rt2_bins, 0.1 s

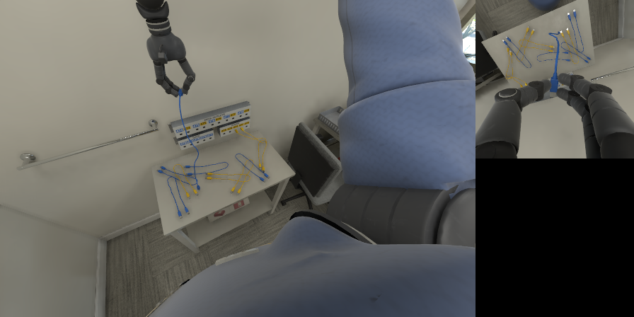R 742 -106 607, 9 -3 -100, 39 92 0, 10, tips 0 -18 176, 15 15 178, -15 14 177. Base. Head -27 51. Camera 126 -40 910, 56 -28 -78, -45 -89 0

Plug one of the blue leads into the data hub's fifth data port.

0 128 128 128 128 128 128 255 128 128 128 128 128 128 128 128 128 128 128 128 128 128
